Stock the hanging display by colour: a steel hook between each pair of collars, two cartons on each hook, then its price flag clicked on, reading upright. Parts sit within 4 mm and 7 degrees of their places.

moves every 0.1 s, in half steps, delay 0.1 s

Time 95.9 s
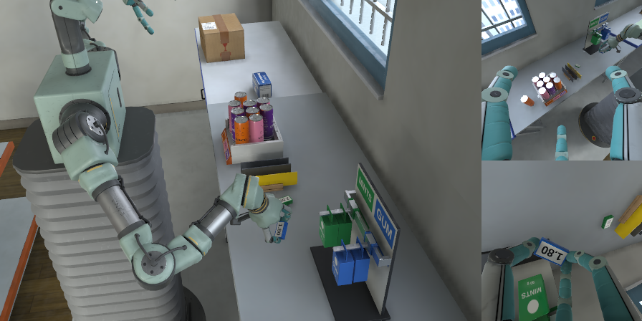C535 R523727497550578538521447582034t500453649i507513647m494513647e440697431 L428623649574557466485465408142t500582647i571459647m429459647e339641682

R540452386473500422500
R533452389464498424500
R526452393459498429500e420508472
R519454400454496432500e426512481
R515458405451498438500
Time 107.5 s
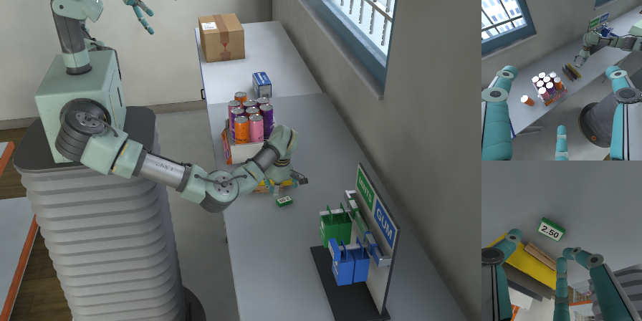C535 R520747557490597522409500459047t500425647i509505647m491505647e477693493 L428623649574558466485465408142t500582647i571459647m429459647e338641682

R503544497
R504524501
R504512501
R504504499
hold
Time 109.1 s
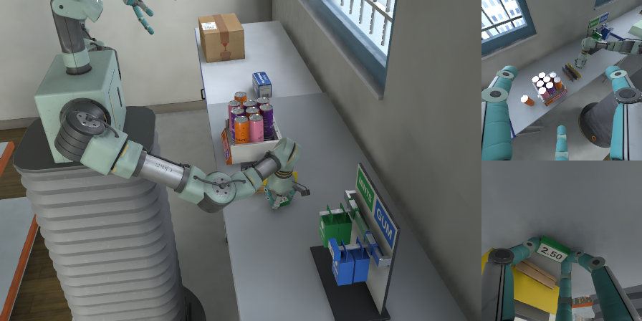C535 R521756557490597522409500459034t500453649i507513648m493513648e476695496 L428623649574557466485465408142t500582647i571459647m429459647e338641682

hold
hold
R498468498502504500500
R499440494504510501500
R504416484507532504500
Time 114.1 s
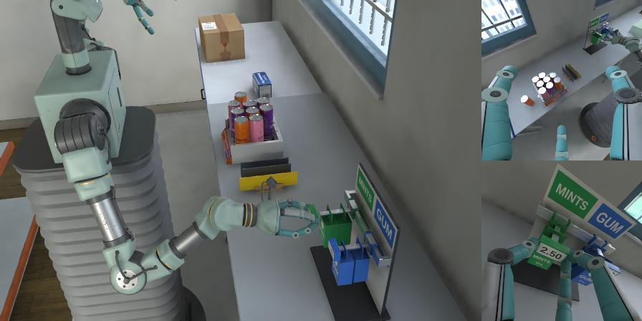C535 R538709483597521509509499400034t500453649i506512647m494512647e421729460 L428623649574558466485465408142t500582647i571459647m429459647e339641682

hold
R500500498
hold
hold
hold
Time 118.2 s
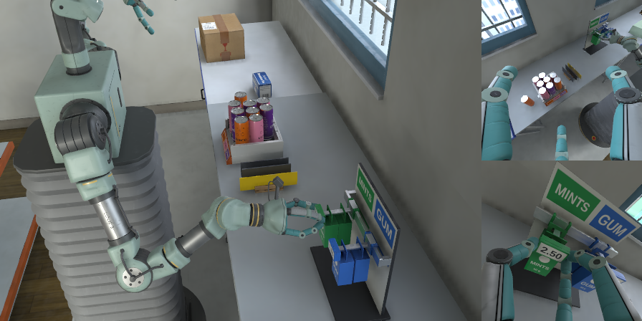C535 R542710484598520509509499400045t500442648i511514647m490513646e424729461 L428623649574558466485465408142t500582647i571459647m429459647e339641682

Rt500482496i511506500m491505501
Rt500496501i504499501m496500501
Rt500505504i501496501m498496501
Rt500508503i499494500m500495500
Rt500507502i499495500m500496500
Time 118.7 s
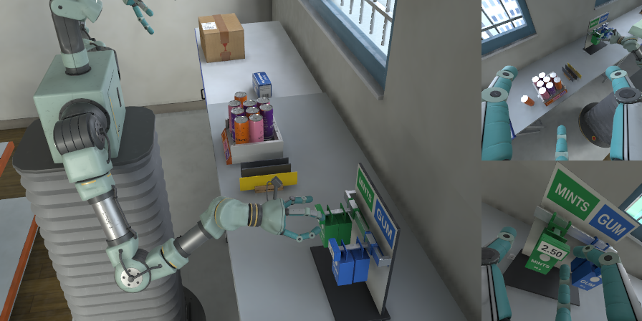C535 R542710484598520509509499400070t500420645i520515647m481515647e424729461 L428623649574558466485465408142t500582647i571459647m429459647e339641682

Rm500497500
hold
hold
hold
R492498490
R481498483
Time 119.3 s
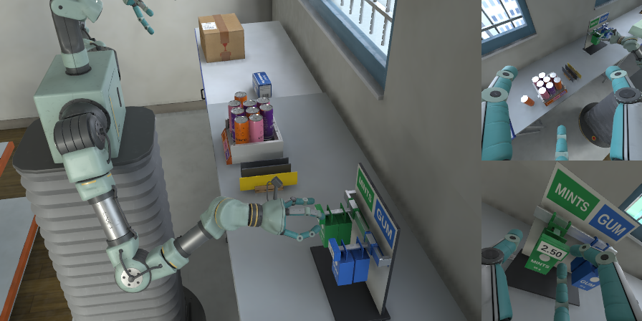C535 R542710483598520509509499400064t500425647i520512647m481511647e423729461 L428623649574558466485465408142t500582647i571459647m429459647e339641682

R466498480
R450496485
R433490487
R425482489e442502477
R428476490
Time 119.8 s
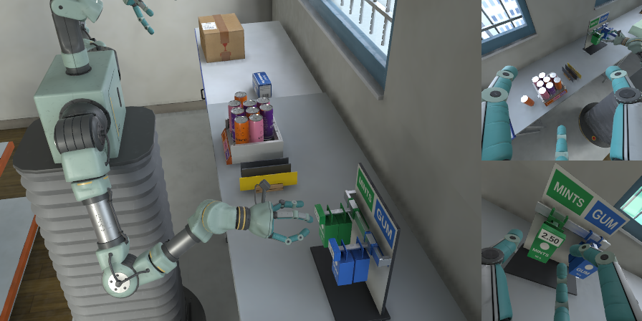C535 R530709480598520509509499400064t500425647i520512647m481511647e414729457 L428623649574558466485465408142t500582647i571459647m429459647e339641682

R444476492
R466482494
hold
hold
hold
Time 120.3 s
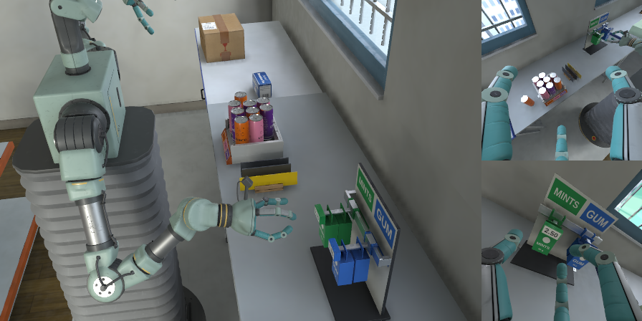C535 R523706479598520509509499400064t500426647i520512647m481511647e409729454 L428623649574558466485465408142t500582647i571459647m429459647e339641682

hold
hold
hold
hold
hold
hold
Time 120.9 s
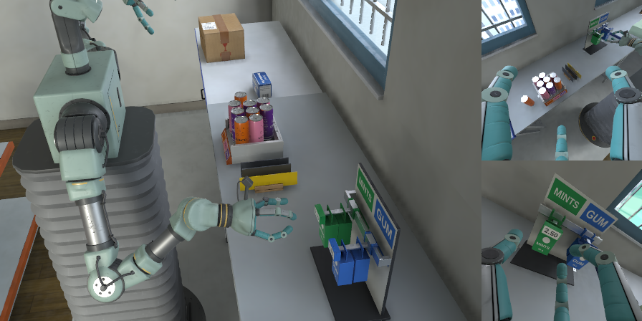C535 R523706479598520509509499400064t500426647i520512647m481511647e408729454 L428623649574558466485465408142t500582647i571459647m429459647e339641682

hold
hold
hold
hold
hold
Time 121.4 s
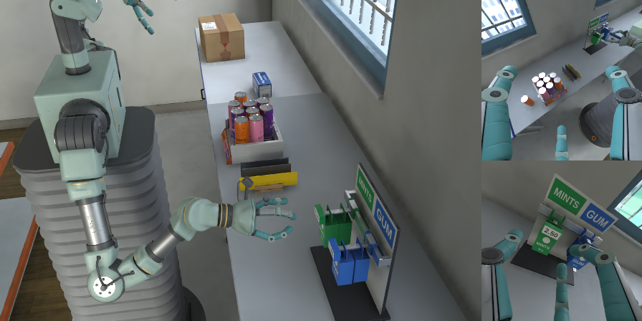C535 R523706479598520509509499400064t500426647i520512647m481511647e409729454 L428623649574558466485465408142t500582647i571459647m429459647e339641682

done
